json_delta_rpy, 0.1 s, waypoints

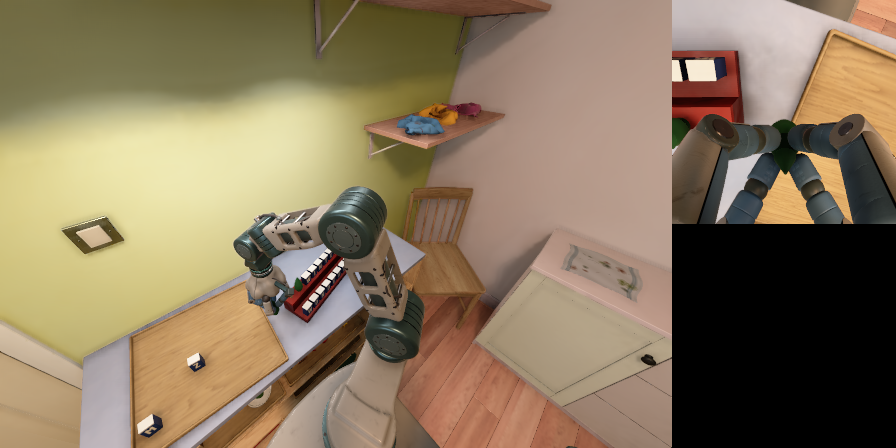R 441 8 946, -1 1 -100, 47 88 0, 16, tips 0 -17 157, 18 0 157, 0 18 157, -17 0 157. Base. Camera 5 108 1581, 61 -50 -62, -64 -77 0

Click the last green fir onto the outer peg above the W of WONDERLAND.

{"arm": {"position": {"x": 14.1, "y": -32.3, "z": -0.6}, "rotation": {"roll": -0.2, "pitch": -0.2, "yaw": 0.5}, "grip": 0.01, "thumb": {"thumb_x": 0.0, "thumb_y": 11.3, "thumb_z": -5.8}, "index": {"index_x": -18.1, "index_y": 0.0, "index_z": -10.3}, "middle": {"middle_x": 0.0, "middle_y": -18.2, "middle_z": -10.1}, "ring": {"ring_x": 18.5, "ring_y": 0.0, "ring_z": -9.7}}}
